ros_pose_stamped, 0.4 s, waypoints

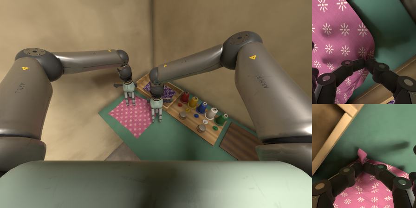R 489 0 836, -1 2 -100, -100 -6 1, 0, tips 0 -11 144, 23 77 145, 0 5 144, -23 77 145. L 610 179 850, 4 1 -100, 100 0 4, 0, tips 0 11 143, 23 -78 145, 0 -4 145, -23 -78 145. Base. Head 0 56. Camera 125 1 1458, 56 0 -83, 0 -100 0
right_pose: {position: {x: 0.4891, y: 0.0002, z: 0.8364}, orientation: {x: -0.728, y: 0.686, z: 0.010, w: 0.004}}
right_gripper: {position: 0.0000}
right_thumb: {thumb_x: 0.0000, thumb_y: -0.0105, thumb_z: 0.1436}
right_index: {index_x: 0.0230, index_y: 0.0770, index_z: 0.1448}
right_middle: {middle_x: 0.0000, middle_y: 0.0047, middle_z: 0.1441}
right_ring: {ring_x: -0.0230, ring_y: 0.0772, ring_z: 0.1447}
left_pose: {position: {x: 0.6099, y: 0.1788, z: 0.8497}, orientation: {x: 0.705, y: 0.709, z: 0.016, w: 0.009}}
left_gripper: {position: 0.0000}
left_thumb: {thumb_x: 0.0000, thumb_y: 0.0107, thumb_z: 0.1435}
left_index: {index_x: 0.0230, index_y: -0.0779, index_z: 0.1454}
left_middle: {middle_x: 0.0000, middle_y: -0.0043, middle_z: 0.1445}
left_ring: {ring_x: -0.0230, ring_y: -0.0780, ring_z: 0.1451}
base: {forward: 0.0000, left: 0.0000, turn_left: 0.000}
head: {pan: 0.001, tilt: 0.977}

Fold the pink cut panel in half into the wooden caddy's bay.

right_pose: {position: {x: 0.4891, y: 0.0002, z: 0.8714}, orientation: {x: -0.708, y: 0.706, z: 0.007, w: 0.012}}
right_gripper: {position: 0.0004}
right_thumb: {thumb_x: 0.0000, thumb_y: 0.0011, thumb_z: 0.1385}
right_index: {index_x: 0.0230, index_y: 0.0772, index_z: 0.1447}
right_middle: {middle_x: 0.0000, middle_y: -0.0115, middle_z: 0.1358}
right_ring: {ring_x: -0.0230, ring_y: 0.0780, ring_z: 0.1443}
left_pose: {position: {x: 0.6199, y: 0.1688, z: 0.8997}, orientation: {x: 0.746, y: 0.664, z: 0.054, w: 0.022}}
left_gripper: {position: 0.0003}
left_thumb: {thumb_x: 0.0000, thumb_y: -0.0005, thumb_z: 0.1380}
left_index: {index_x: 0.0230, index_y: -0.0778, index_z: 0.1455}
left_middle: {middle_x: 0.0000, middle_y: 0.0128, middle_z: 0.1350}
left_ring: {ring_x: -0.0230, ring_y: -0.0792, ring_z: 0.1441}
base: {forward: 0.0004, left: 0.0005, turn_left: 0.000}
